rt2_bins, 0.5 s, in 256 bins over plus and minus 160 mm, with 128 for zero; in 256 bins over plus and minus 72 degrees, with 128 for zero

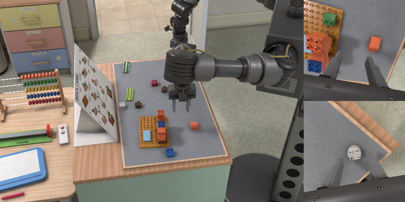R 577 -219 863, 0 0 -100, -18 -98 0, 48. L 418 268 934, 1 1 -100, -92 -40 -1, 48. Base. Camera 93 1448 2035, 27 -71 -65, -94 -34 -2

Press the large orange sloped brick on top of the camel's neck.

0 128 128 128 128 128 128 145 89 113 80 127 128 129 145 128 128 128
